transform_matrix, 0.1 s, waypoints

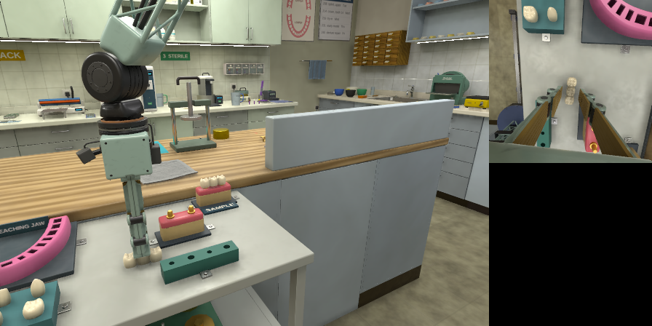R 581 613 58, 0 0 -100, 99 -10 0, 46. Camera -17 657 408, 85 -43 -31, -45 -89 -1
matrix: 0.100 0.995 0.000 0.581 0.995 -0.100 -0.001 0.613 -0.001 0.000 -1.000 0.058; gripper: 0.046

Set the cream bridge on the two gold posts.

matrix: 0.096 0.995 0.000 0.581 0.995 -0.096 0.000 0.613 0.000 0.000 -1.000 0.050
